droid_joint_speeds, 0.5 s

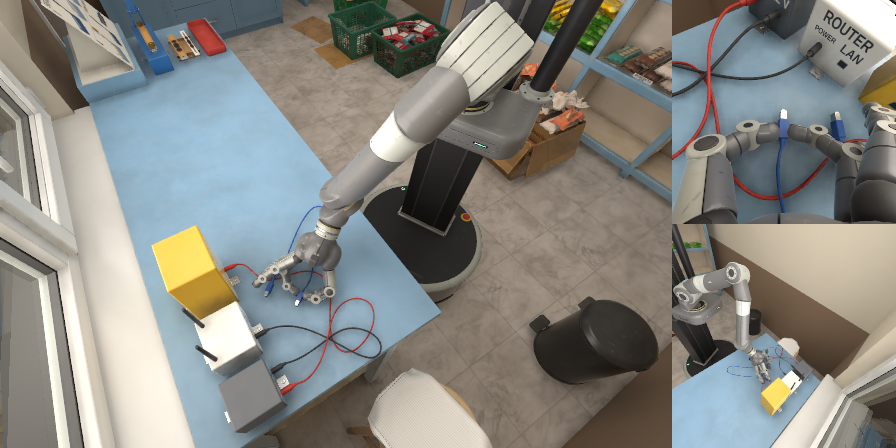R joints -12 56 -31 117 -19 -52 128, 688 -125 767, 72 0 -69, 18 -97 18, 9, tips 0 -18 158, 30 107 170, 0 14 160, -30 109 169. Torso joints 729. Camera 896 117 1561, -46 -30 -84, -53 85 0

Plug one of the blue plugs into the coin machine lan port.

[0.00, 0.00, 0.00, 0.00, 0.00, 0.00, 0.00, 0.87, 0.000, -0.012, 0.001, 0.000, 0.032, -0.024, 0.000, 0.019, 0.004, 0.000, 0.034, -0.025, 0.000]
